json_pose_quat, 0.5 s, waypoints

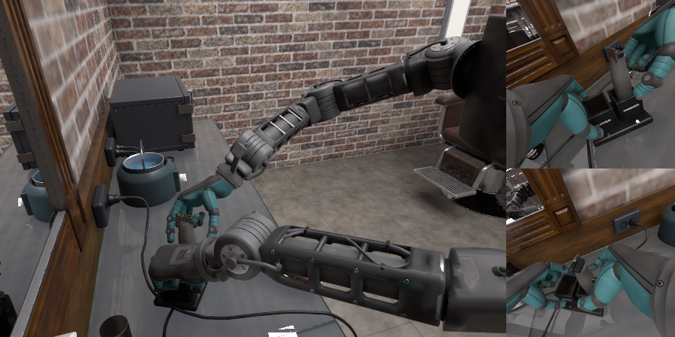R 703 -94 84, 28 71 -64, 89 -44 -10, 44, tips 15 7 124, 16 87 125, 6 44 74, -10 40 66. L 740 -16 45, 14 -29 -95, -89 39 -25, 38, tips 16 -10 125, 16 -80 125, 6 -45 63, -10 -43 56. Base. Camera 705 449 509, -21 -86 -46, -97 24 -1
{"right": {"position": [0.703, -0.094, 0.084], "rotation": [0.260, -0.779, -0.463, -0.333], "gripper": 0.044, "thumb": [0.015, 0.007, 0.124], "index": [0.016, 0.087, 0.125], "middle": [0.006, 0.044, 0.074], "ring": [-0.010, 0.040, 0.066]}, "left": {"position": [0.740, -0.016, 0.045], "rotation": [0.020, 0.527, -0.835, 0.160], "gripper": 0.038, "thumb": [0.016, -0.010, 0.125], "index": [0.016, -0.080, 0.125], "middle": [0.006, -0.045, 0.063], "ring": [-0.010, -0.043, 0.056]}, "base": [0.000, 0.000, 0.000]}

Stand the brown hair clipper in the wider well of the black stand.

{"right": {"position": [0.703, -0.099, 0.059], "rotation": [0.168, -0.800, -0.514, -0.260], "gripper": 0.036, "thumb": [0.015, 0.016, 0.124], "index": [0.015, 0.079, 0.126], "middle": [0.006, 0.044, 0.072], "ring": [-0.010, 0.040, 0.064]}, "left": {"position": [0.737, -0.009, 0.063], "rotation": [0.018, 0.527, -0.834, 0.162], "gripper": 0.056, "thumb": [0.015, 0.002, 0.125], "index": [0.015, -0.095, 0.125], "middle": [0.006, -0.044, 0.072], "ring": [-0.010, -0.041, 0.063]}}
